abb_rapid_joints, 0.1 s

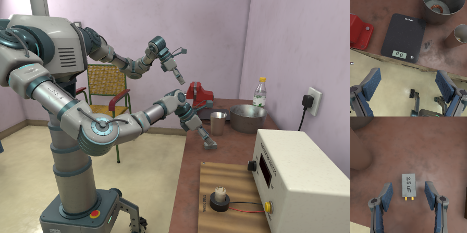R joints 53 13 -66 85 -158 70 49, 610 18 45, 61 16 -78, 27 -96 1, 60. L joints 33 52 -20 132 -139 104 52, 476 320 208, 56 11 -82, 19 -98 0, 96. Torso joints 336. Camera 569 -765 459, -11 92 -38, 99 12 0
T_ROB_R: MoveAbsJ [53.5,13.5,-66.2,85.4,-158.3,70.3,48.6], vmax, fine, tool0;
T_ROB_R: g_MoveTo 59.8;
T_ROB_L: MoveAbsJ [33.0,51.9,-19.9,132.0,-138.8,103.5,51.9], vmax, fine, tool0;
T_ROB_L: g_MoveTo 96.0;
Set_torso [336.3];

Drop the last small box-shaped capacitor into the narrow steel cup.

T_ROB_R: MoveAbsJ [53.6,13.6,-68.9,83.0,-158.5,66.9,50.3], vmax, fine, tool0;
T_ROB_L: MoveAbsJ [32.8,51.9,-19.9,132.1,-138.9,103.4,52.0], vmax, fine, tool0;
Set_torso [337.6];
